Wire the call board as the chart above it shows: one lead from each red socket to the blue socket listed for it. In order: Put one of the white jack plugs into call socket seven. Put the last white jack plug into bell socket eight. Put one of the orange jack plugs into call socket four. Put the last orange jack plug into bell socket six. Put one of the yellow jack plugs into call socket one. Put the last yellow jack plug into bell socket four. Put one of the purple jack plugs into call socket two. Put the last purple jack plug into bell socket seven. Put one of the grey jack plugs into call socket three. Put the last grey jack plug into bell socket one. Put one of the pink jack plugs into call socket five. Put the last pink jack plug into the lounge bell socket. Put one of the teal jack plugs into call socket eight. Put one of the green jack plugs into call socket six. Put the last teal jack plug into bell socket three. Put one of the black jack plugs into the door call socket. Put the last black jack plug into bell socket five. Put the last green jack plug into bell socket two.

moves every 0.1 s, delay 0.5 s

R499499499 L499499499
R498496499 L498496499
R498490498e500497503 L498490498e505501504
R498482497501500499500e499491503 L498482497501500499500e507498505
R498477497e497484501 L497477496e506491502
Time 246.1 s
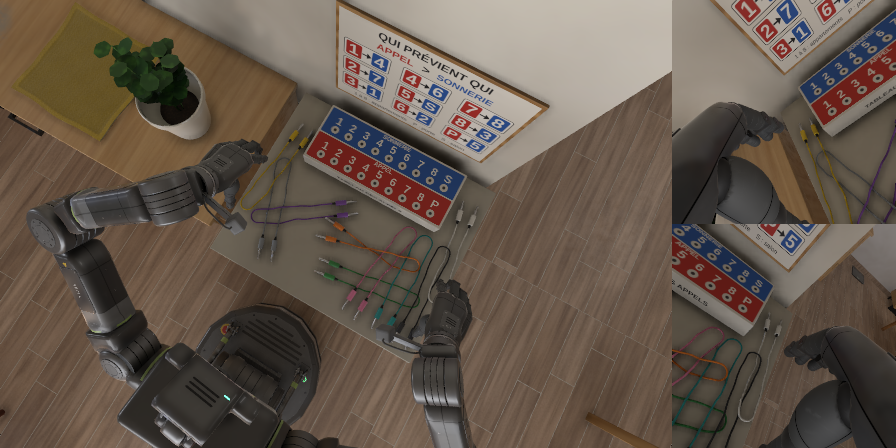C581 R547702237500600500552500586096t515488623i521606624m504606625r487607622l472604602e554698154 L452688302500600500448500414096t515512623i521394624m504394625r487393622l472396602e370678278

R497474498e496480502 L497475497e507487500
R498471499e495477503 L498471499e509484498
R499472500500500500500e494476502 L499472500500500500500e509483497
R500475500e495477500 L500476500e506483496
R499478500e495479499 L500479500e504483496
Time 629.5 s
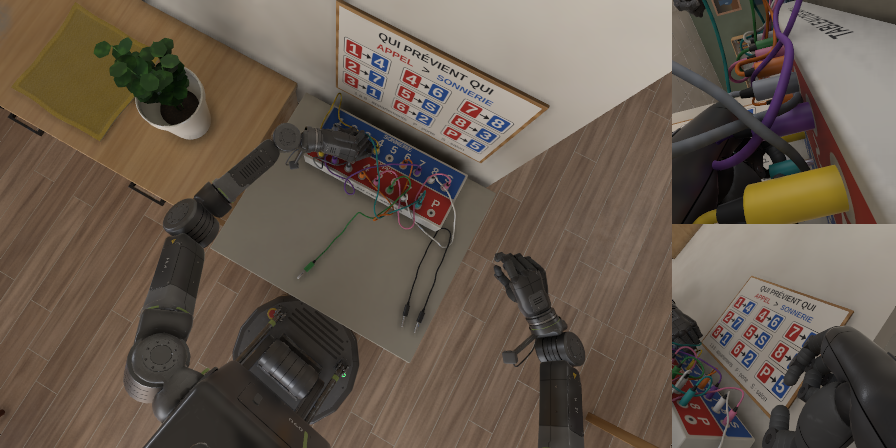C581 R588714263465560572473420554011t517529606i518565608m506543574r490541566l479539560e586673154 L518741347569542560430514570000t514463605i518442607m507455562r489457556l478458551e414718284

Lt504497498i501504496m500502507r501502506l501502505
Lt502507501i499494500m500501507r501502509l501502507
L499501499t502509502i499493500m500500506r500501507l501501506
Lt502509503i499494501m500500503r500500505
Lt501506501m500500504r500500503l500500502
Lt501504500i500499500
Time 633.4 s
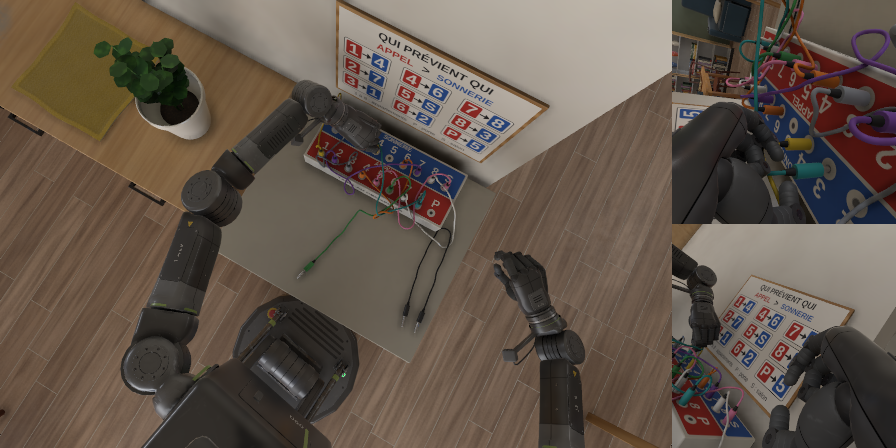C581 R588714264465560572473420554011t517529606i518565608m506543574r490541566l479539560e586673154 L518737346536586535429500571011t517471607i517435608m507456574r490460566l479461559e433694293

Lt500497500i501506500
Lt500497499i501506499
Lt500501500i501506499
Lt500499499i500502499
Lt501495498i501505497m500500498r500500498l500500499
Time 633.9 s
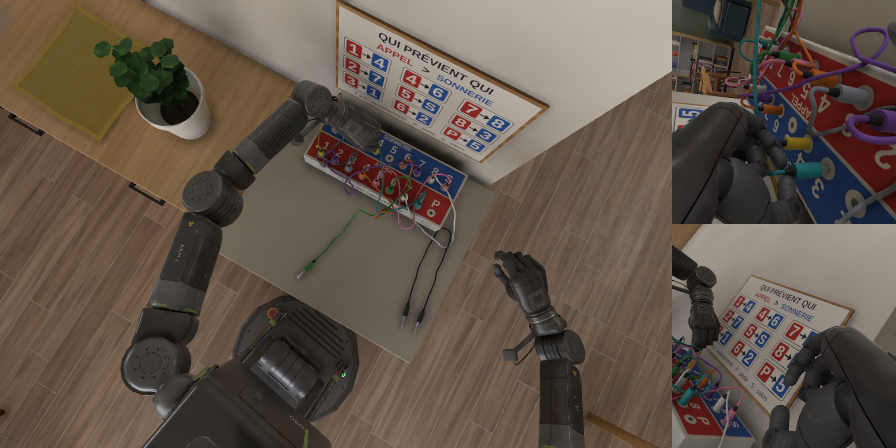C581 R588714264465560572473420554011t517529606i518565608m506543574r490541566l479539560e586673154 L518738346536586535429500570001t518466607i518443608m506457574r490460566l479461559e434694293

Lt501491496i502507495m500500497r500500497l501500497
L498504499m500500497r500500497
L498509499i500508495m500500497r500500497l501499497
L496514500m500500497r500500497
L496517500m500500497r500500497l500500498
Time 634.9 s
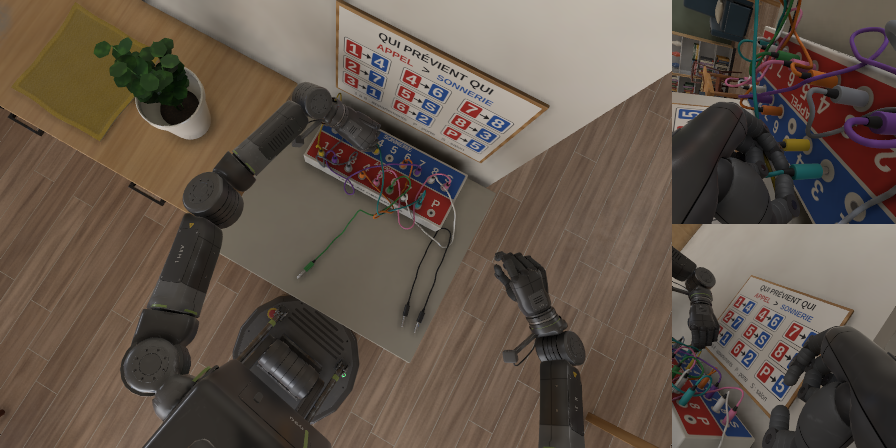C581 R588714264465560572473420554011t517529606i518565608m506543574r490541566l479539560e586673154 L519738346537586536429501571000t516464606i519448607m506456568r490460561l479460555e434695293

Li501506499m500499498r499499499l500499499
hold
L494524501
L494527501r500498499l500500499
L493528501
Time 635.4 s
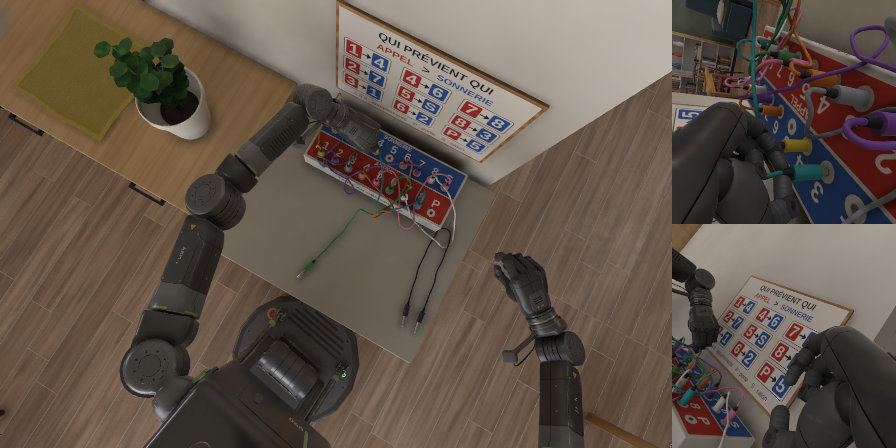C581 R588714264465560572473420554011t517529606i518565608m506543574r490541566l479539560e586673154 L519739345537586536429502571000t516464605i520449605m506456564r490459557l478459552e435695292

L494519500
hold
hold
L496509500
L499501499i500505500
L500500499t504496499i500501501m500501502r500501502l500501501
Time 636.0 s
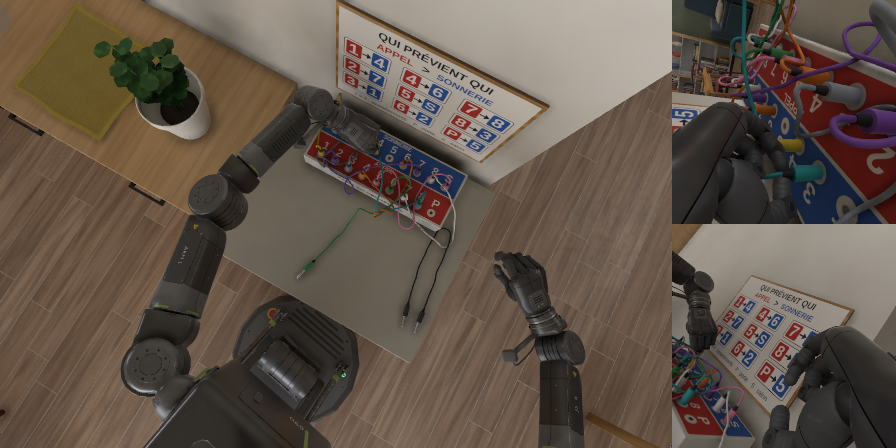C581 R588714264465560572473420554011t517529606i518565608m506543574r490541566l479539560e586673154 L520741346537586535429501571000t514464605i520449604m506455563r490457556l478458551e436696292

L499500500t503502500i499491502m500501506r500501503l501502505
Lt502506501i498486502m500501509r500502508l501501506
Lt502508501i498485502r500501505l501501507
Lt501507502i498492501m500499508
Lt500503500m500499507r500500502
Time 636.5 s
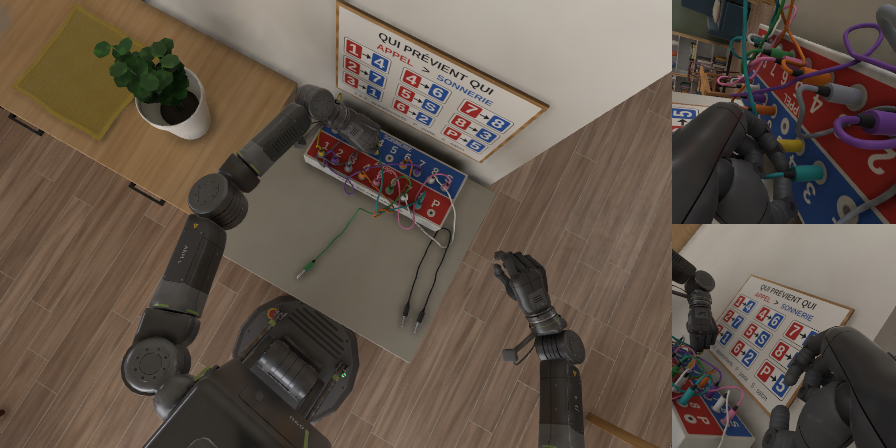C581 R588714264465560572473420554011t517529606i518565608m506543574r490541566l479539560e586673154 L519741346535587535429500571000t515464606i520450605m506455563r490457556l478458551e436696292

Li499498500m500499506
Lt500502499i499496500r500500502
L501498498t499508501i498489500m499499503
L500495497t498512501i497482500r500501501
L500493497t498513505i497479504r500501501
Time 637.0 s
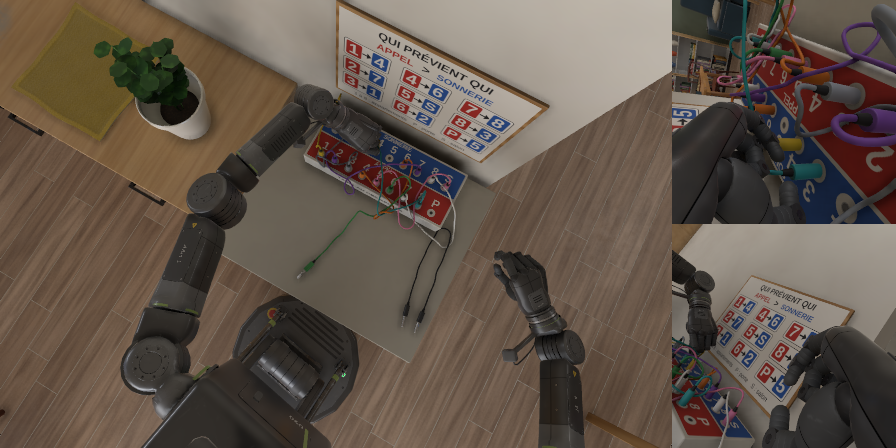C581 R588714264465560572473420554011t517529606i518565608m506543574r490541566l479539560e586673154 L519741346535587535429500571011t518472607i518435608m506457573r490459563l479461559e435696292

L499492496i497483504m500499501
L500489495i498486505r500500501e496494502
L500488494m500500499
L498487495m500500498
L496485495i500501501
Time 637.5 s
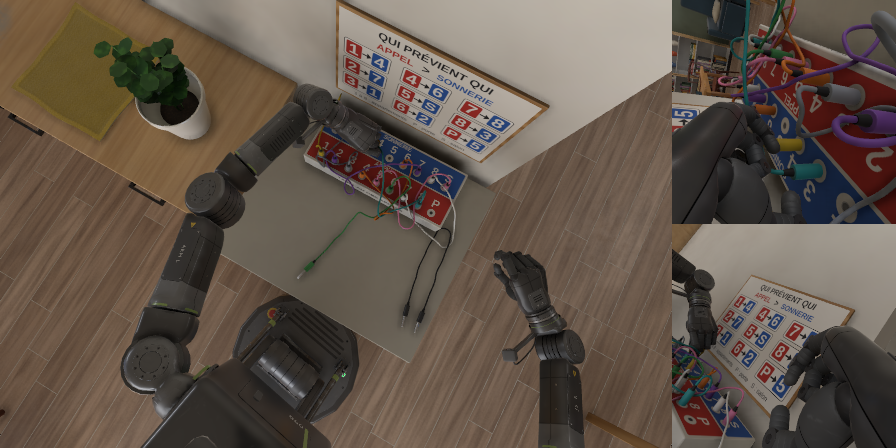C581 R588714264465560572473420554011t517529606i518565608m506543574r490541566l479539560e586673154 L519740346535587535429500571027t516481608i516422608m506457577r490459565l479461559e434696292

L495484496i500504501m500501498
L495486496i501505500
L497492497i501505499
Li501505499
Li500504499
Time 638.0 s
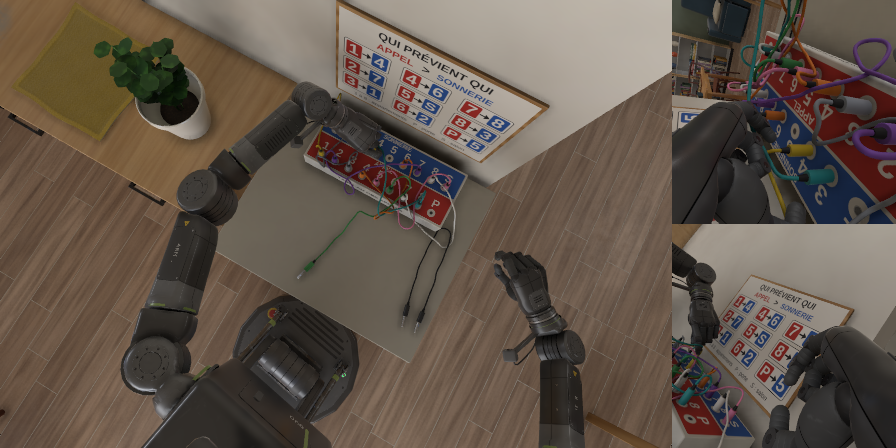C581 R588714264465560572473420554011t517529606i518565608m506543574r490541566l479539560e586673154 L518735344535587535429500571041t515488612i514408613m506456576r490460566l479461559e431694293

Li500504499
L499498498
L497493493i500502500
L494486485
L495484474497499503500
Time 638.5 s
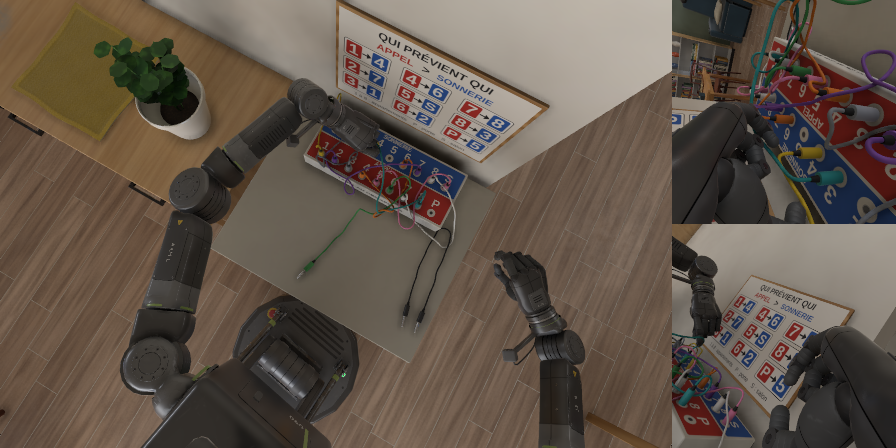C581 R588714264465560572473420554011t517529606i518565608m506543574r490541566l479539560e586673154 L516731343535587536429500570037t515488612i515416613m506457574r490460566l479461559e427692294

L500485465494497505500i500499500
L507488457492495507500e496491502
L511493451490494509500t500499498i500501498
L514498451489494510500t501494495i501507495
L516501450489494510500t502488495i502511495
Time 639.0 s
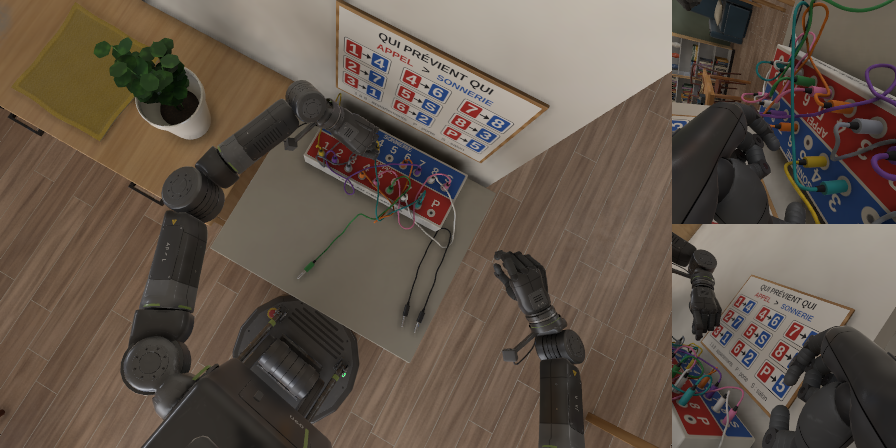C581 R588714264465560572473420554011t517529606i518565608m506543574r490541566l479539560e586673154 L515727339535587535429500570035t515488612i515419613m506457574r490460566l479461559e424692294

L517503451489494509500i502510497
L518504453489494508500t502490499e520499498
L519506452488494508500t501493500i501505500e522500497
L519508453488493508500t500499500i500501500e524502496
L518511453488493508500t499504499i500504499m500500499r500500499
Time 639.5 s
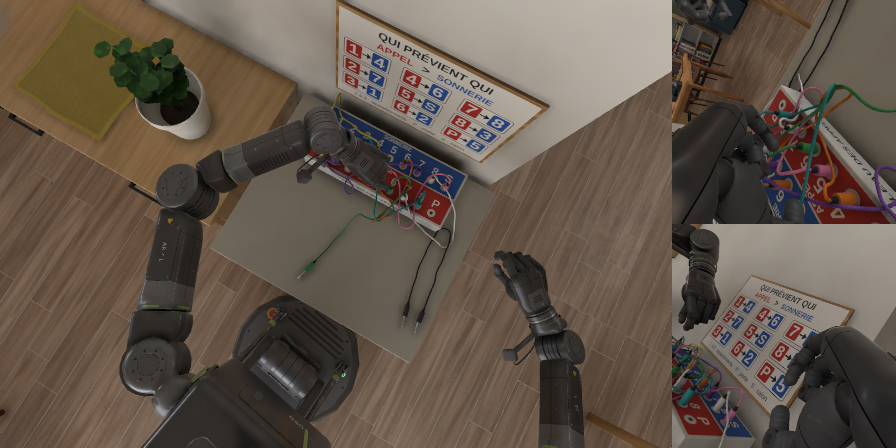C581 R588714264465560572473420554011t517529606i518565608m506543574r490541566l479539560e586673154 L520724314518596522422500563029t516484608i516424609m506457574r490460566l479461559e422689295

L518512455488494507500t500503500i500502500m500499500r500501500
L519514454487494507500t500499500i500500501r500501500
L519515455487494507500t500497500i500502500m501500500r500500499
L518516457487494506500i500501500r500499500e523512489
L517519457487494506500i500502499e522513488
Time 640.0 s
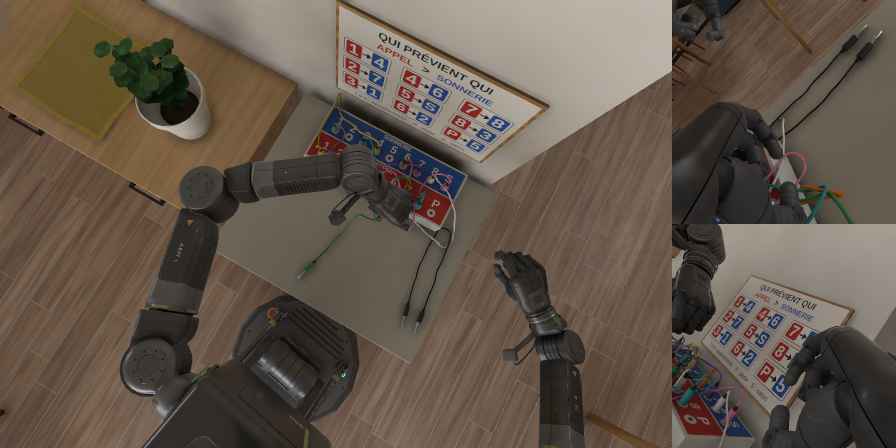C581 R588714264465560572473420554011t517529606i518565608m506543574r490541566l479539560e586673154 L530728288501600503416499554013t517473607i518432607m506457574r490460566l479461559e433689294

L516522459488493506500i500500501m500500501
L515524460488493505500t500499500i500501500
L512525466488494504500t501496499i501504499m500500499r500500498l500500499
L509525472489495503500t500499500i500500499m499500500r500501500l500501500
L505523481492496503500i500499500r500500501
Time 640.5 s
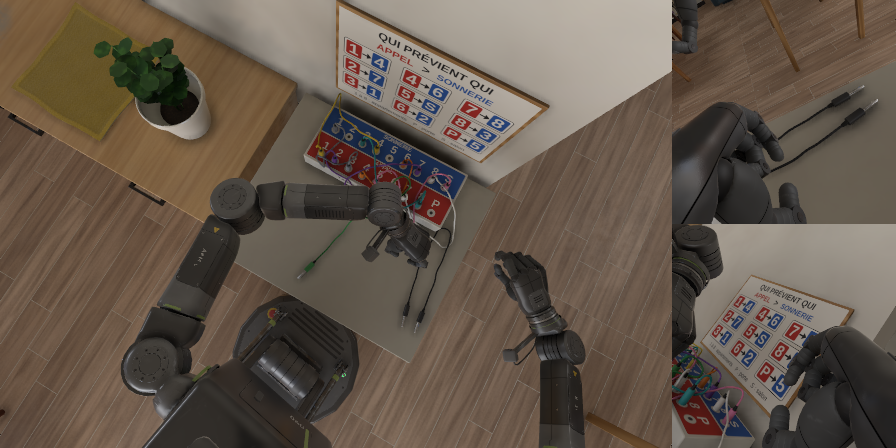C581 R588714264465560572473420554011t517529606i518565608m506543574r490541566l479539560e586673154 L541737263489597478410500544012t517473606i518435607m507457574r490460566l479461559e447695289

L501520488494497502500t500501501m500500501r500500501l500500501
L499512494
hold
L498499500500500500500
hold
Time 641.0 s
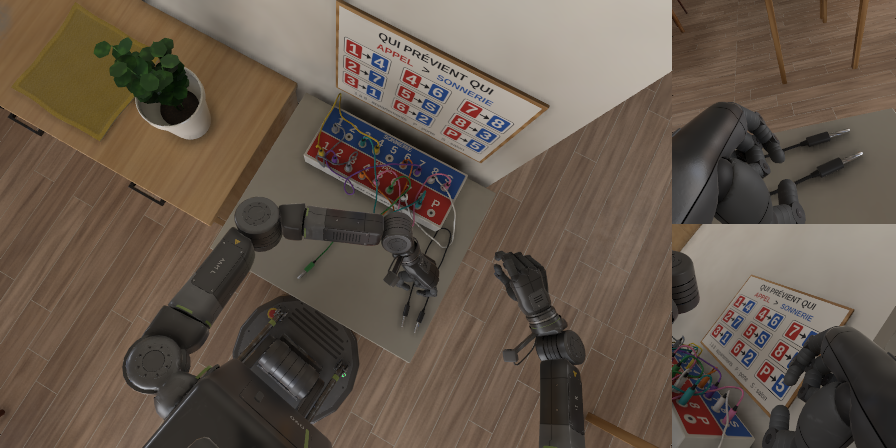C581 R588714264465560572473420554011t517529606i518565608m506543574r490541566l479539560e586673154 L548750244484589457406500534009t517470606i518436607m506457574r490460565l479461559e455705282

L499499500
L499499500
hold
L499498501
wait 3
L496502493
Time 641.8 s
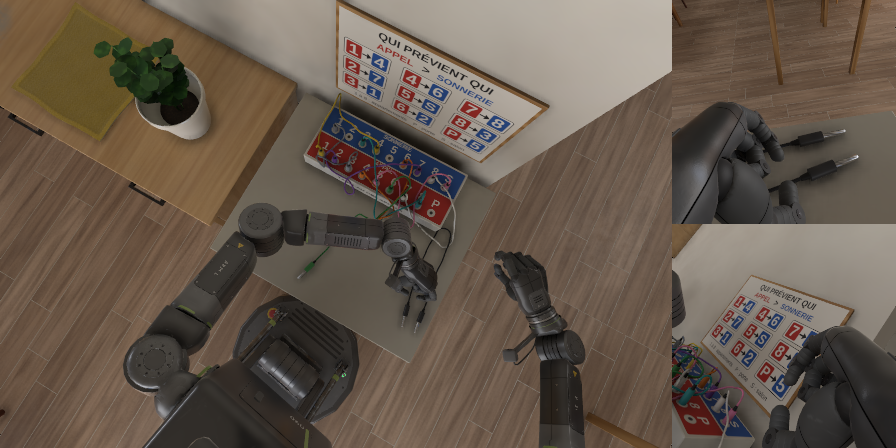C581 R588714264465560572473420554011t517529606i518565608m506543574r490541566l479539560e586673154 L548755242484587453405500532010t517471607i518435607m506457574r490460566l478461560e456710279

L494505486500499500500
L492510481500498500500e495504500
L492511481
L493512486
L494512493
L491508499
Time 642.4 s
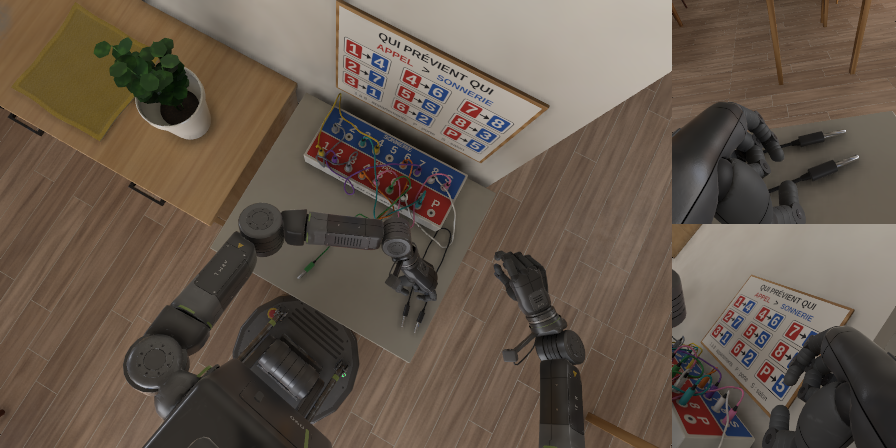C581 R588714264465560572473420554011t517529606i518565608m506543574r490541566l479539560e586673154 L548755241484587453405500532010t517471607i518435607m506457574r490460566l478461560e456710279

L486505503
L484504505
L485506504
L493505502
L500504499
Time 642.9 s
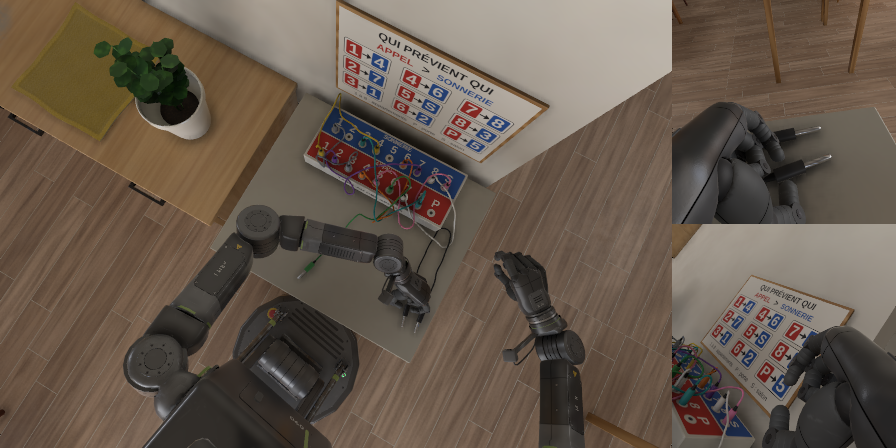C581 R588714264465560572473420554011t517529606i518565608m506543574r490541566l479539560e586673154 L545761233485587452405500530010t517471607i518435607m506457574r490460566l478461560e453713279

L502504498
Lt499497500i500502500
Lt499495500i500504501
hold
Li500504500
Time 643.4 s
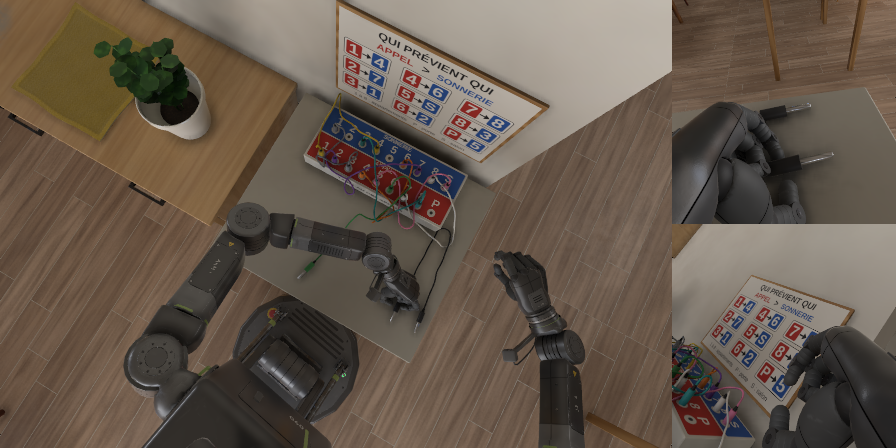C581 R588714264465560572473420554011t517529606i518565608m506543574r490541566l479539560e586673154 L539764235485587452405500530010t518471606i518435607m506457574r490460566l478461560e448715280

Lt499498500i500505500
L497504500i500500501
Lt500493496i501508496m500500499r500500499l500500499
Lt502484491i504517490m500500497r500500497l501500497
Lt503477485i505523484m500500497
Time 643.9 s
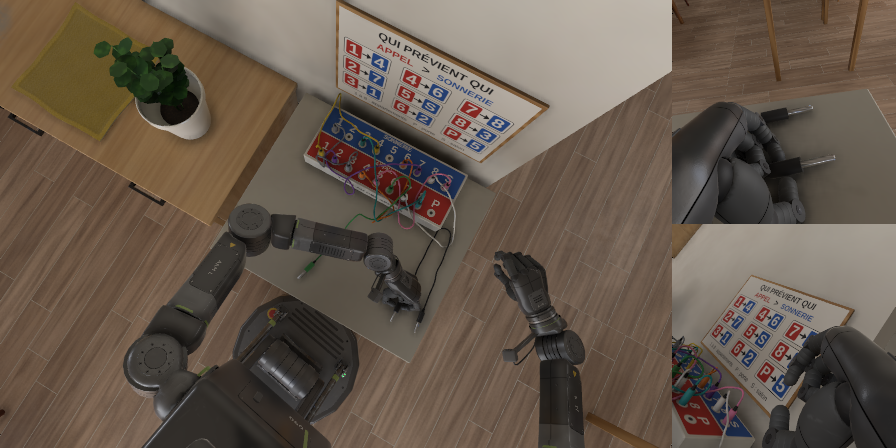C581 R588714264465560572473420554011t517529606i518565608m506543574r490541566l479539560e586673154 L540764234485587453405500530005t518467606i518438608m507457574r490460566l479461560e449715280

Li505522486m500500497r500500497
Lm500500497r500500497l500500497
Lm500500497
L497503500499499501500m500500497r500500497
Lt502478486i505522486m500500497r500500497l501499498
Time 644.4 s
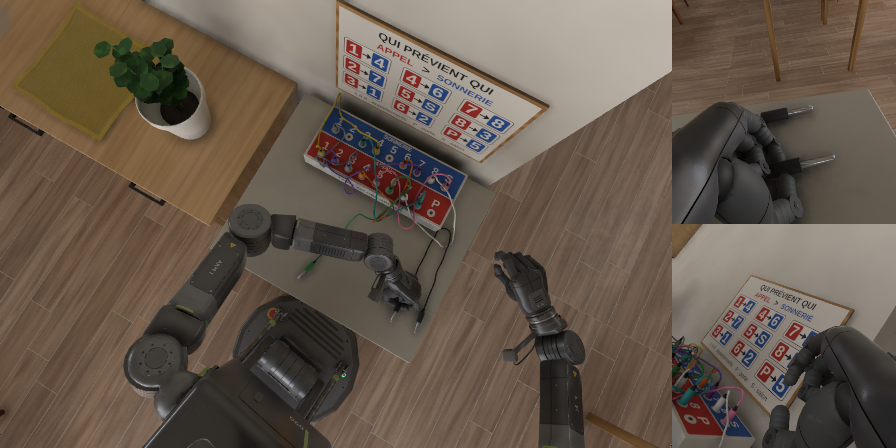C581 R588714264465560572473420554011t517529606i518565608m506543574r490541566l479539560e586673154 L540764234485587453405501530000t518465605i518441606m507457572r490460565l479461559e449715280

L497502500500499501500
L498496501504499500500m500500497r500499497l500499498
L499488504507498498500
L501478507511498496500t502479487i505522486m500499498l500499498
L502474510513497496500t502483490i504518489m500499498r499499498l500499498e501473513
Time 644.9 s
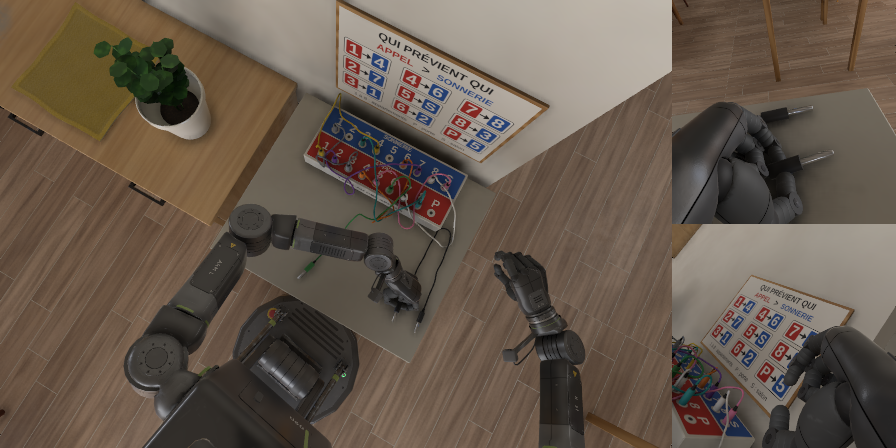C581 R588714264465560572473420554011t517529606i518565608m506543574r490541566l479539560e586673154 L540764234486587452405501530000t519463605i519442606m507457568r490460561l479461555e449715280

L504472513515497496500t501487493i503515492m500499498
L505472517517496496500t501490495i503513494m500499498l500499499
L505472519518496496500t501488493i503514492m500499500r500498500
L506474521518496496500t501490495i500512493r500498500
L506476522518497496500
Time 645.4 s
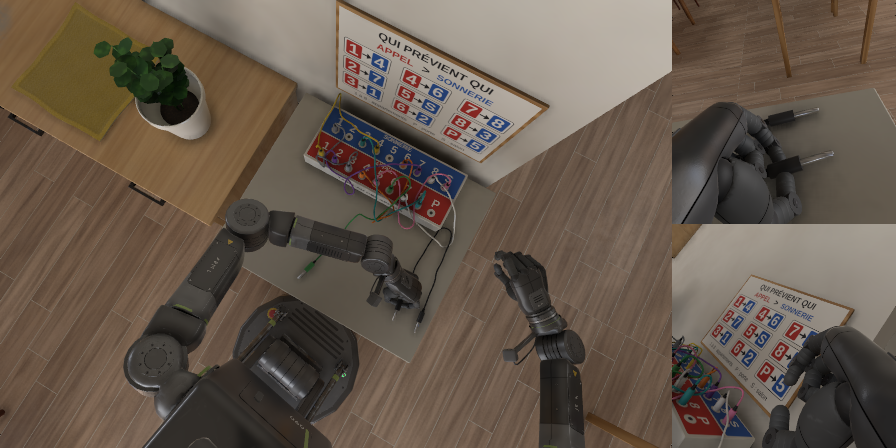C581 R588714264465560572473420554011t517529606i518565608m506543574r490541566l479539560e586673154 L541760237489591461404500528000t518463605i518442607m507457564r491459557l479459552e448711283

L507477522518497496500
L507479522518496496500
L508480524518496496500
L508482525518497497500
L508483526518497498500t503490495i498513492
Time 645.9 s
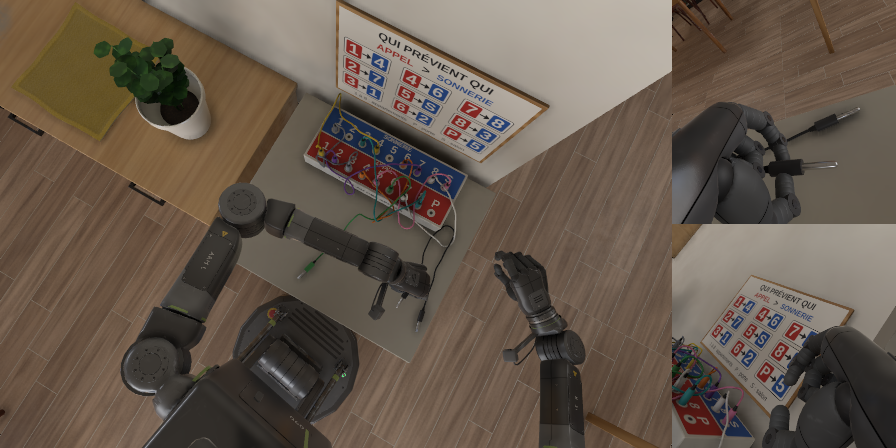C581 R588714264465560572473420554011t517529606i518565608m506543574r490541566l479539560e586673154 L544747247497600490402500521001t517464605i521441609m507455562r490457556l478458550e449696288

L508484526518496498500e508483498
L508485526518496497500e509484497
L509486527518496498500
L509487527518496498500t504489495i493512491
L509488527519496498500
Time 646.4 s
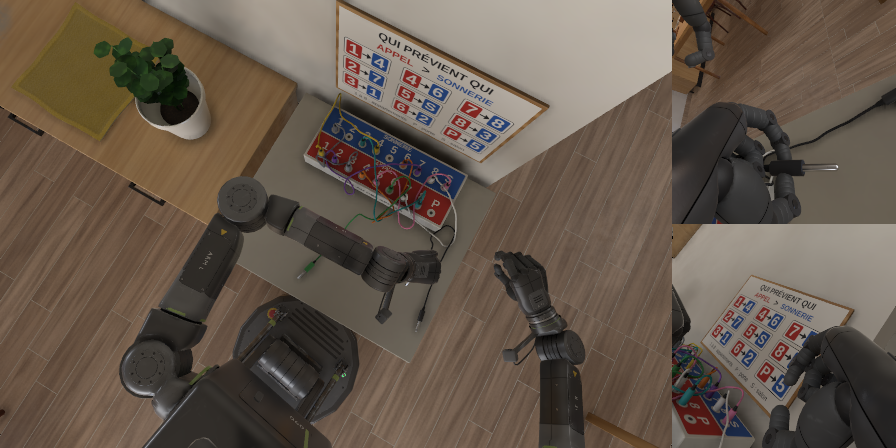C581 R588714264465560572473420554011t517529606i518565608m506543574r490541566l479539560e586673154 L549736261503597524401500514001t518464605i524442609m507455562r490457556l478458550e452686288

L509490528518497499500
L509493529518497499500i498512492
L509495530518496499500t503487493i500513492
L510499529518496499500t502485492i501515491e514500491
L509504527518497500500t501487494i502511494
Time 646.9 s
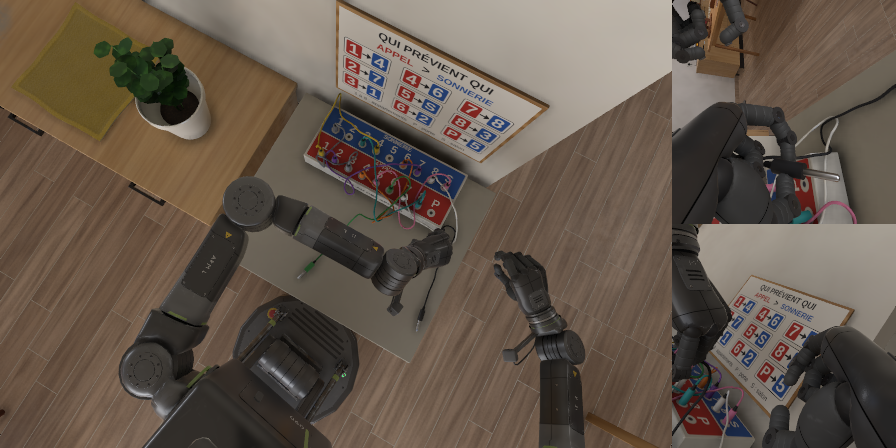C581 R588714264465560572473420554011t517529606i518565608m506543574r490541566l479539560e586673154 L554728277503584555400499507000t518464605i526443608m507455562r490457556l478458550e457679287

L506513519516497500500t501485492i503514492
L503520510514497500500t501483490i504516490
L500520503511498500500t501481488i504518488
L499514500508499500500t500485492i503515491
L498508499505500499500t499490495i502511494m500500499r500500499
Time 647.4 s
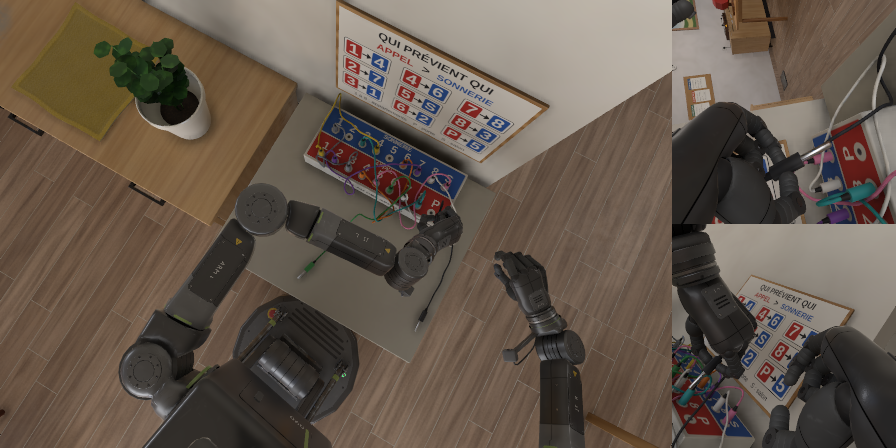C581 R588714264465560572473420554011t517529606i518565608m506543574r490541566l479539560e586673154 L559724292500564577400499500001t521464605i518442607m507455562r490457556l478458550e463677283

Lt500490496
L498499500m499500500
Lm500500501
hold
hold
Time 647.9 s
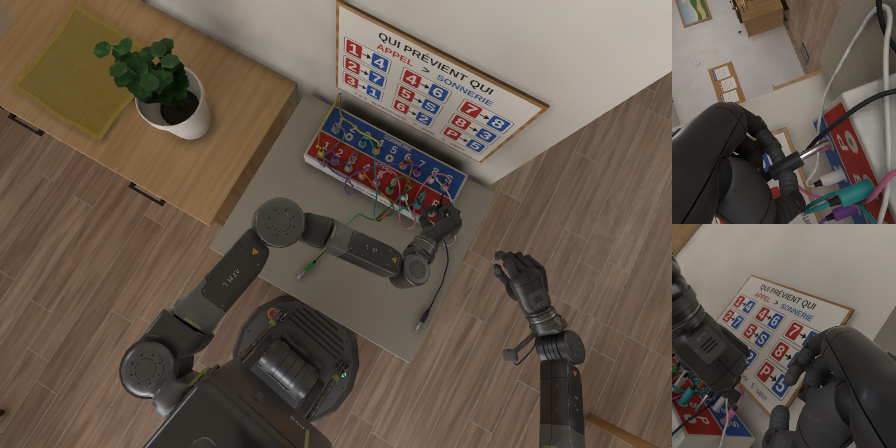C581 R588714264465560572473420554011t517529606i518565608m506543574r490541566l479539560e586673154 L561732300495542591400499495000t522463605i518442608m507455562r490457556l478458550e469684279

L499500503500499503500
L499502505500499506500
L499504504
L499507501t499489494r500500501
L498508500
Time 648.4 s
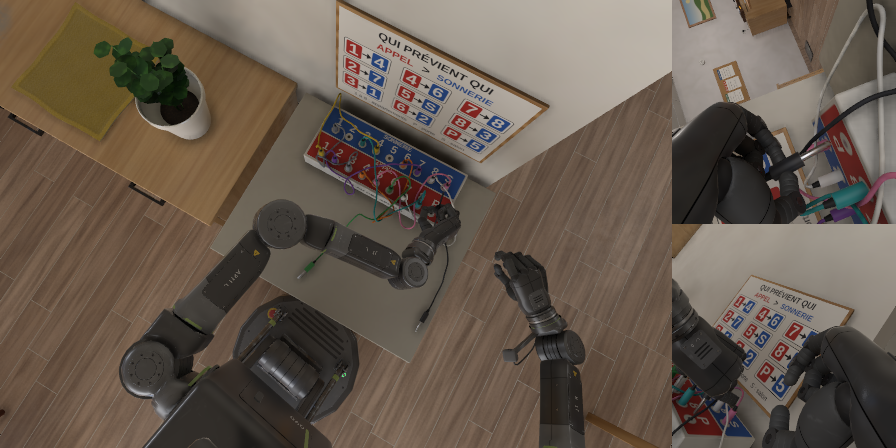C581 R588714264465560572473420554011t517529606i518565608m506543574r490541566l479539560e586673154 L561733300496539592400500495001t521464606i518442608m507455562r490457555l478458550e469685278

L498506499
L498503496
L499501493e504498497
hold
L499499498500500501500t500487493i503514492
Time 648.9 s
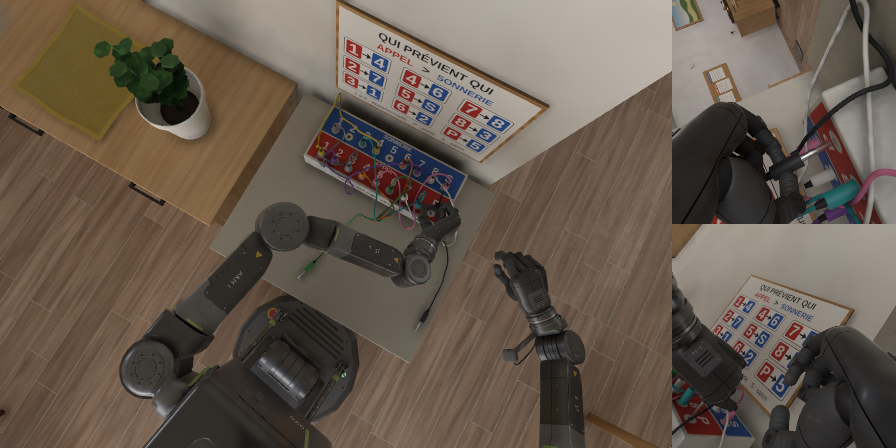C581 R588714264465560572473420554011t517529606i518565608m506543574r490541566l479539560e586673154 L561736302493539592400494494001t521464606i518442608m507455562r490457555l478458550e470685277

Lt499487493i503513492
Lt499489495i502511494
hold
Lt499487493i503514492
L498498499t500484491i504516490
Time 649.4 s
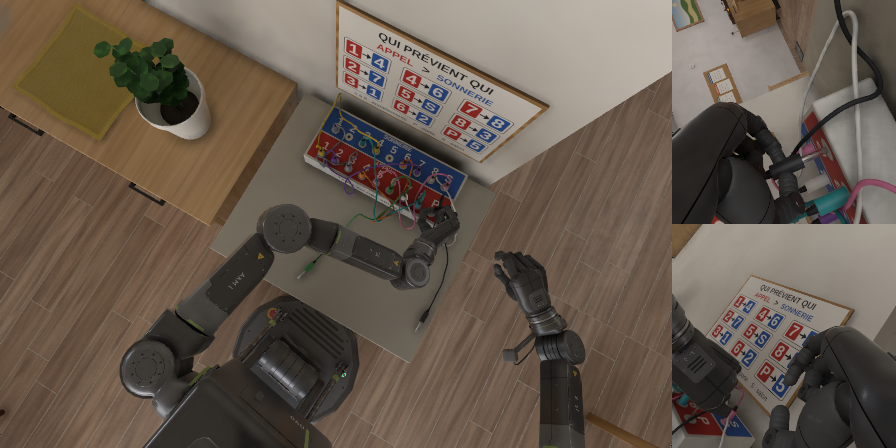C581 R588714264465560572473420554011t517529606i518565608m506543574r490541566l479539560e586673154 L561737300493539592400494495001t521464605i518442608m507455562r490457556l478458550e471686277

L497498499t500482489i504518488
Lt501480487i505520486
Lt501478485i505522484
Li506523483
hold
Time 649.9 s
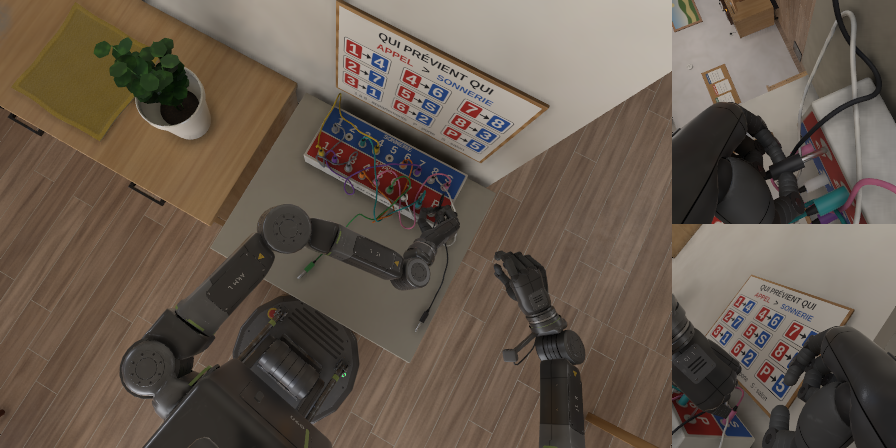C581 R588714264465560572473420554011t517529606i518565608m506543574r490541566l479539560e586673154 L561738300492539592400494494001t520464606i518442608m507455562r490457556l478458550e471686277

L499500499
L498503499
L498507499
L497509500t500481487i505522485
L497510499t500479486i505523483
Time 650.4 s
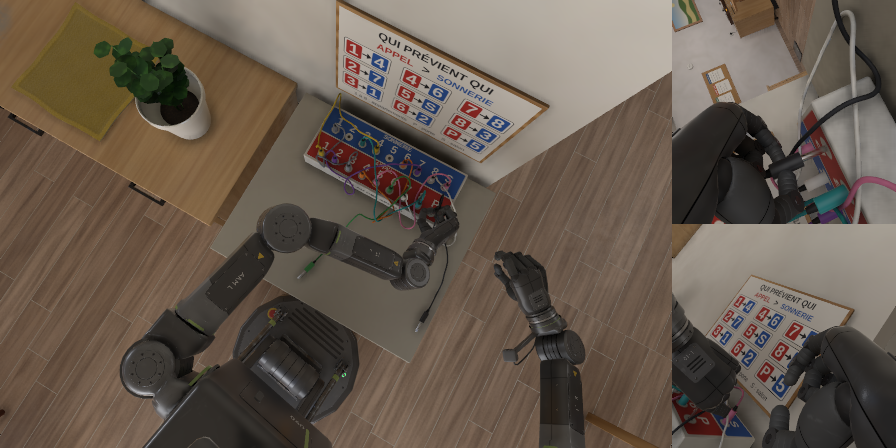C581 R588714264465560572473420554011t517529606i518565608m506543574r490541566l479539560e586673154 L561737300492539592400494494000t521463605i518442608m507455562r490457556l478458550e471686277

L496512499499500500500
L496512499
L496513499t502478485i506524483
L495516499
L495518498
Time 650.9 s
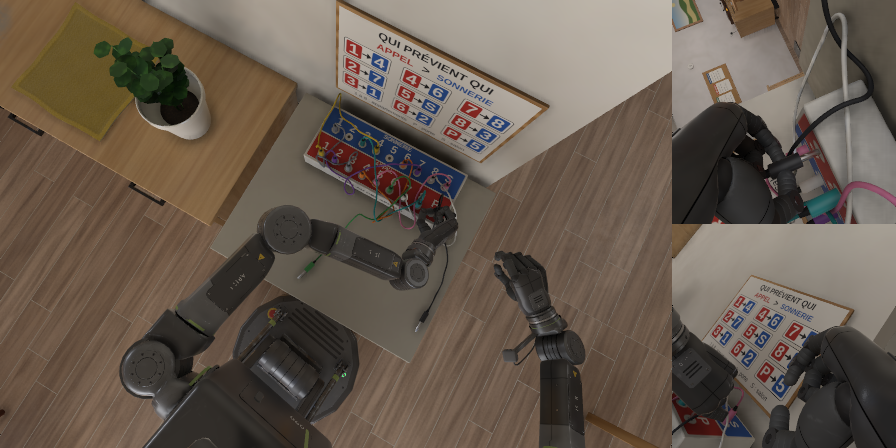C581 R588714264465560572473420554011t517529606i518565608m506543574r490541566l479539560e586673154 L561740300493538592400494494000t520462605i518441608m507455562r490457556l478458550e471687276

L495518498
hold
Lt503480488i506526480
hold
hold
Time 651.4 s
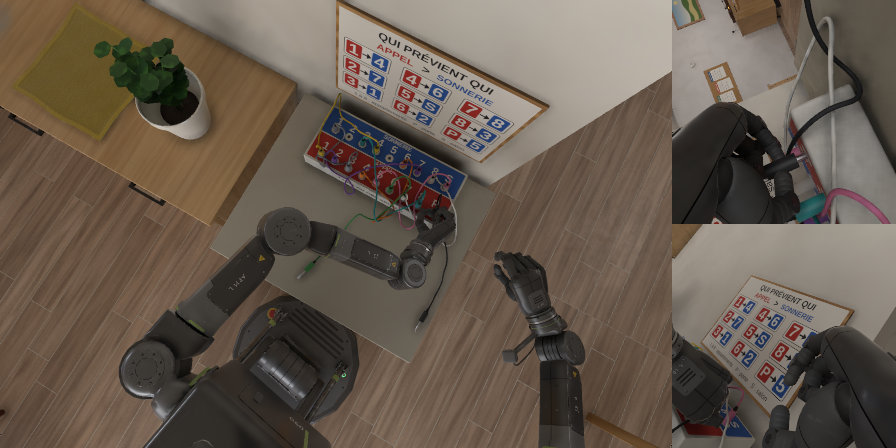C581 R588714264465560572473420554011t517529606i518565608m506543574r490541566l479539560e586673154 L561742300493538592400496494000t518462604i518441608m507455562r490457556l478458550e471690276

L497503499
L498499499i506525481
L498498500t502487493i505519486m500501503r500501502l501501502
Lt500499500i502506495m500502507r500501504l501501503
L498499499t499509504i500496498m500501507r500503507l501502507
Lt498511505i499495499m500501508r500502507l500502504
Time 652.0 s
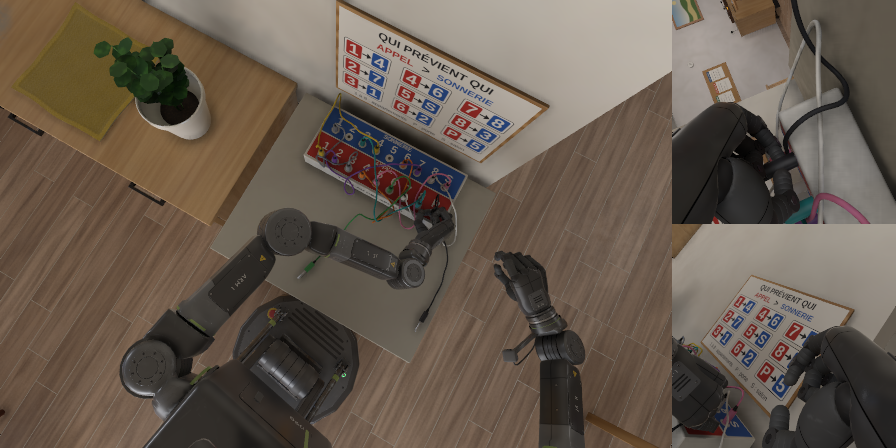C581 R588714264465560572473420554011t517529606i518565608m506543574r490541566l479539560e586673154 L561745300493539592400495494000t518461603i518440609m507455562r490457556l478458550e471691276

Lt498511505i499495499m499500506r500501505l500501502
Lt499504500m499500505l500500502
Lm500499504r500500502l500500502
L499499501i500501500
L499495497t500499499m500499503l500500501
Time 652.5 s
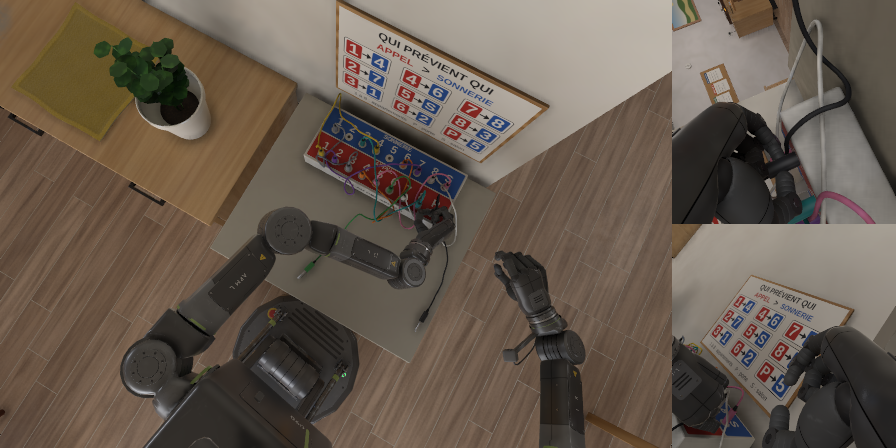C581 R588714264465560572473420554011t517529606i518565608m506543574r490541566l479539560e586673154 L561744300492539592400494494004t518465605i518437608m507457569r490460562l479460556e471691276

L499491492l500500501
L500487486
L500485483m500500499e507490496
L500487484
L500489488l501501501
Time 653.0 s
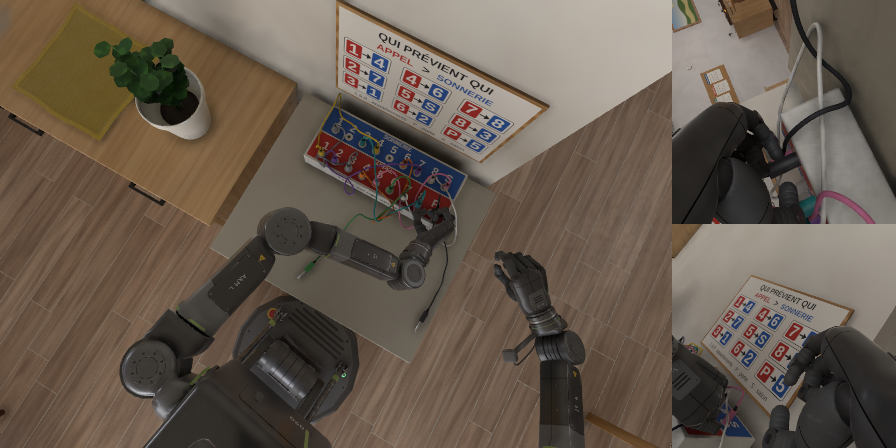C581 R588714264465560572473420554011t517529606i518565608m506543574r490541566l479539560e586673154 L560744299493539592400494494012t517472607i517434608m506457574r490460566l478460558e471691276

hold
hold
L498499500
hold
L499497498
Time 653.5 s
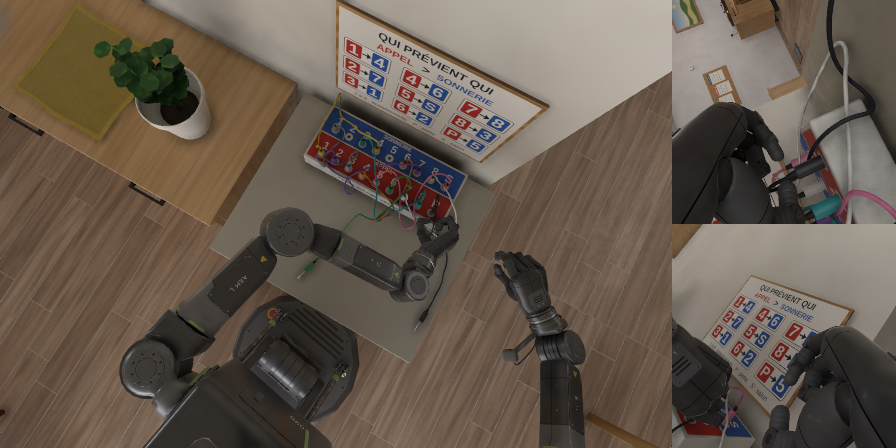C581 R588714264465560572473420554011t517529606i518565608m506543574r490541566l479539560e586673154 L561738292493539592400494495011t517471606i517435608m506456575r490460566l478460559e473687275

L499491492
L500485484498501500500
L500481478492503499500
L500482475485505499500
L499486475481507500500
L500489474478508500500
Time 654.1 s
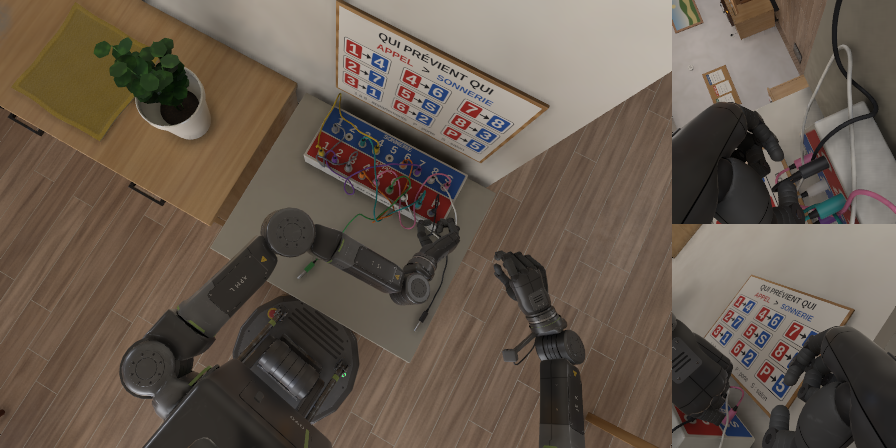C581 R588714264465560572473420554011t517529606i518565608m506543574r490541566l479539560e586673154 L561737291492539592400494494011t517471606i517435608m506456575r490460566l479461560e473686275

L500492474477508501500
L500495473477508501500e493498506
L500499473477508502500e493500505
L500501475478508503500
L500504475477508504500
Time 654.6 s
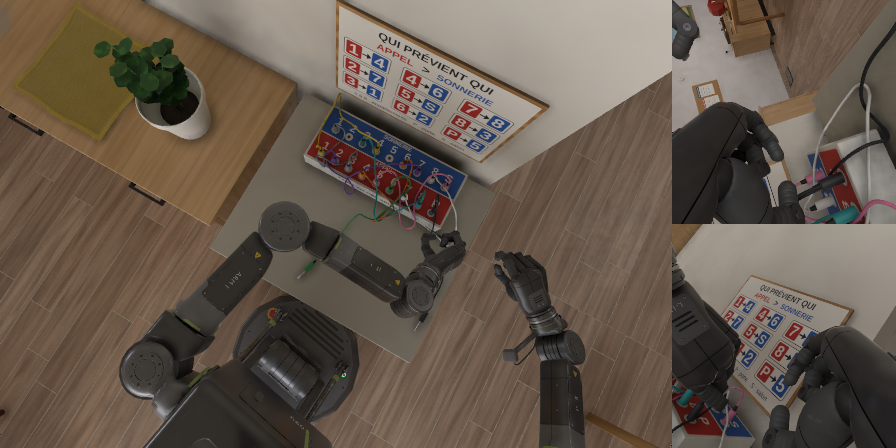C581 R588714264465560572473420554011t517529606i518565608m506543574r490541566l479539560e586673154 L562730279499556583400494503011t517471606i517435608m506456575r490460566l479461560e471682277

L500506475477508504500
L500508476478508505500
L500510477478508505500
L500513478478508506500
L500515479478508507500
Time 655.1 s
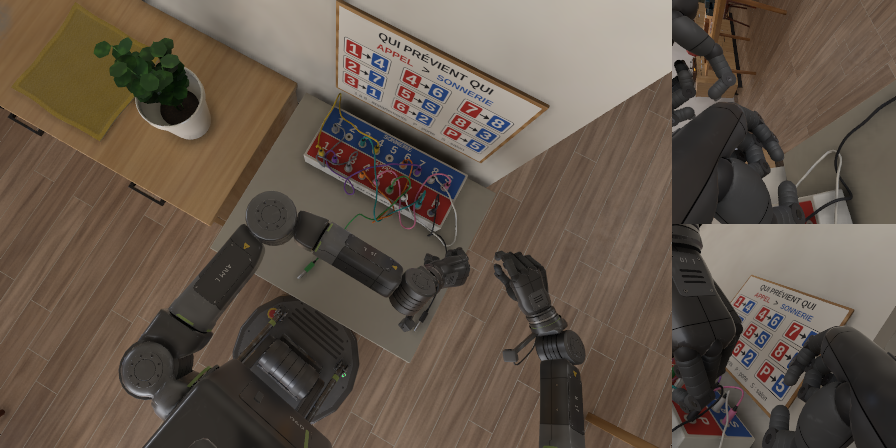C581 R588714264465560572473420554011t517529606i518565608m506543574r490541566l479539560e586673154 L563730266507583556402496518011t517471606i517435608m506456575r490460566l479461560e466682281

L500517480478508508500
L499519482479507509500
L499521483480507510500
L498523485481508510500e519514478
L498522489483507510500e520507477
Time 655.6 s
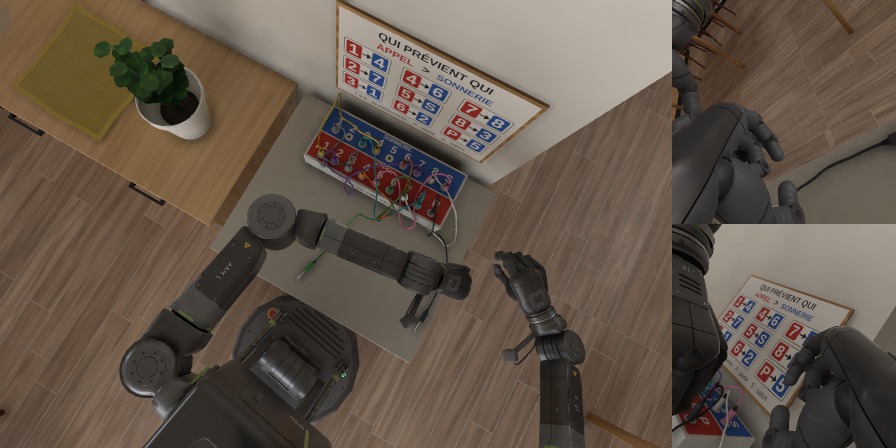C581 R588714264465560572473420554011t517529606i518565608m506543574r490541566l479539560e586673154 L564736250503599513406499535011t517471606i517435608m506456575r490460566l479461560e466689280

L498519492485506509500e521503475
L498515494488505507500e520500474
L498511497491503505500
L498506499
hold
